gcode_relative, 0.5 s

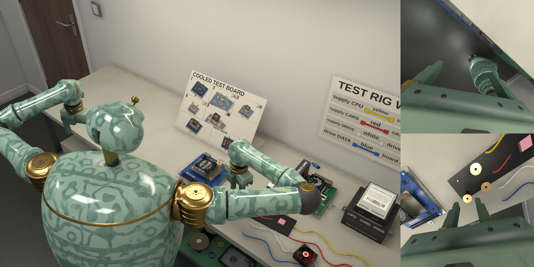R 364 -315 943, 0 0 -100, -65 -76 0, 36. L 396 340 1064, 0 0 -100, 0 -100 0, 110. Base. Camera -532 -437 1981, 73 22 -64, 27 -96 -2

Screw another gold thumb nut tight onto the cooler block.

T1 G91 G1 X-0.3 Y-0.3 Z-11.7 A-0.2 B-0.1 C0.5 S36.2
